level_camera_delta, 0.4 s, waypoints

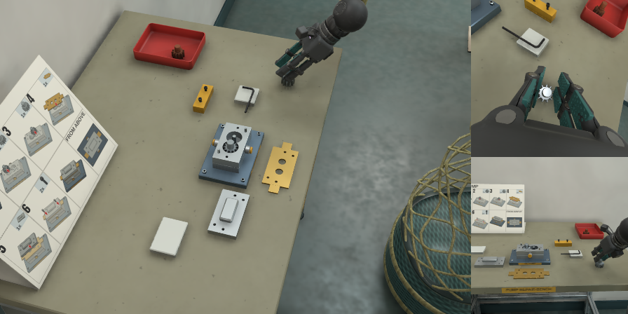R 141 1078 1238, -64 77 -1, -1 0 100, 27. Camera 1132, 0 76 65, 100 0 0

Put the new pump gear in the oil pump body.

R501494501500500500473
